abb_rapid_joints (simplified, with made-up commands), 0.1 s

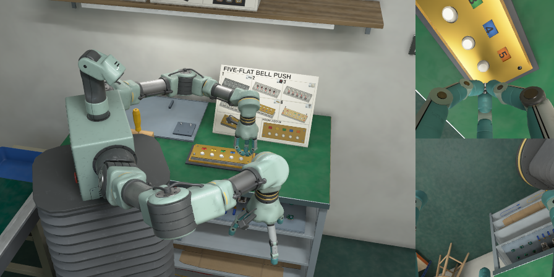R joints -16 118 19 109 -95 98 86, 384 -439 276, 0 0 -100, 0 100 0, 142, tips 0 -82 147, 71 41 147, -71 41 147. L joints 79 27 -82 80 -136 110 77, 571 149 75, 0 0 -100, 50 87 0, 4, tips 0 11 146, 8 -5 146, -8 -5 146. Torso joints 353. Base. Camera -16 -1226 1254, 24 76 -60, 95 -30 0
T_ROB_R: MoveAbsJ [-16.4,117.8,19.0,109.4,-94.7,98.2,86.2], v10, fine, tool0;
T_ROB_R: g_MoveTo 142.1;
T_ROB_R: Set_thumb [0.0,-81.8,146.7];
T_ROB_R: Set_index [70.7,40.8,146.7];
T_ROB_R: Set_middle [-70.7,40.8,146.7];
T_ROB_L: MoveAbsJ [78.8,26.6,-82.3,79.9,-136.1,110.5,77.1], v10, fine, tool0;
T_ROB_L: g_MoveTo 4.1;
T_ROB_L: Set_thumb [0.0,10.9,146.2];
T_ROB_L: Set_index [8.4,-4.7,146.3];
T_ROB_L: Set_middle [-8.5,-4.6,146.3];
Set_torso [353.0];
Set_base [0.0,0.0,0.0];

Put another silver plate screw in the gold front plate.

T_ROB_R: MoveAbsJ [-16.3,117.8,19.0,109.5,-94.6,98.3,86.3], v10, fine, tool0;
T_ROB_L: MoveAbsJ [78.0,24.0,-82.3,76.4,-136.6,108.9,77.0], v150, fine, tool0;
T_ROB_L: g_MoveTo 0.0;
T_ROB_L: Set_thumb [0.0,5.1,143.4];
T_ROB_L: Set_index [1.2,-0.7,142.3];
T_ROB_L: Set_middle [-0.6,-0.2,141.8];
Set_base [0.0,-0.1,0.0];
